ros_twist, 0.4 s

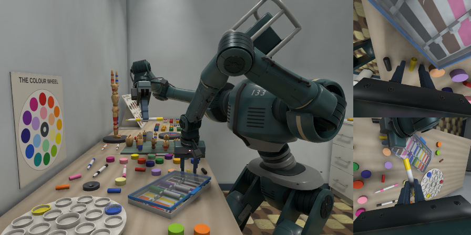R 418 -184 222, 12 48 -87, 23 84 50, 11. L 265 -128 16, -15 -27 -95, 89 -47 -1, 35. Base. Camera 720 593 331, -48 -87 -13, -87 48 1

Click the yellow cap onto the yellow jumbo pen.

right_twist: {linear: {x: 0.000, y: 0.000, z: 0.000}, angular: {x: 0.00, y: 0.00, z: 0.00}}
right_gripper: {position: 0.000}
left_twist: {linear: {x: 0.000, y: 0.000, z: -0.002}, angular: {x: 0.00, y: 0.00, z: 0.00}}
left_gripper: {position: 0.000}
cmd_vel: {linear: {x: 0.000, y: 0.000}, angular: {z: 0.000}}
